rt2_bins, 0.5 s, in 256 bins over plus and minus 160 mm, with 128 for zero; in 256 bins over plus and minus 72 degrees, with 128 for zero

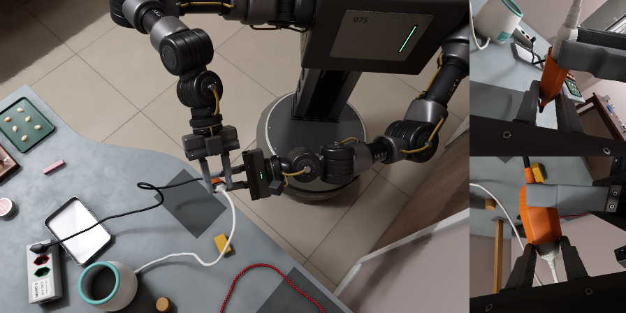R 569 -380 205, 75 24 -61, -38 92 -11, 33. L 541 -392 147, 24 -96 -13, -78 -27 57, 22. Camera 829 -332 925, -42 -3 -91, -7 100 1

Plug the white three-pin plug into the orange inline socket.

0 136 133 142 127 128 128 255 128 128 128 128 128 128 254
